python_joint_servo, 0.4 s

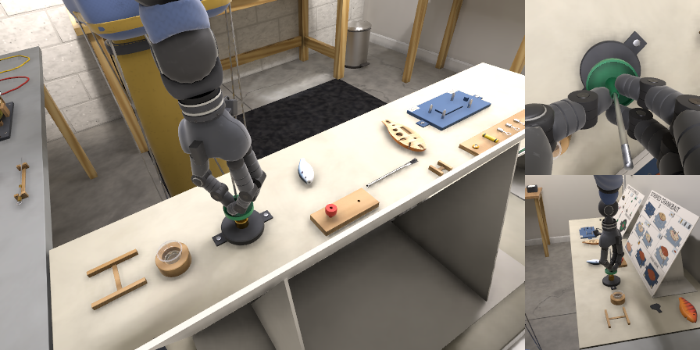R joints 99 29 -121 115 -60 -5 133, 656 -90 90, 3 6 -100, 77 63 6, 0, tips 0 -11 176, 15 12 178, -15 4 176. Torso joints 828. Base. Camera 1037 -197 484, -68 30 -66, 48 87 -10
arm.servo_j([1.731, 0.510, -2.105, 2.004, -1.040, -0.083, 2.320])
arm.gripper.move(0.000)
arm.move_thumb(0.000, -0.011, 0.176)
arm.move_index(0.015, 0.012, 0.178)
arm.move_middle(-0.015, 0.004, 0.176)
torso.move(0.828)
base.move(0.000, 0.000, 0.000)

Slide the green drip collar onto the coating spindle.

arm.servo_j([1.716, 0.509, -2.107, 1.997, -1.033, -0.098, 2.313])
arm.move_thumb(0.000, -0.006, 0.174)
arm.move_index(0.015, 0.003, 0.174)
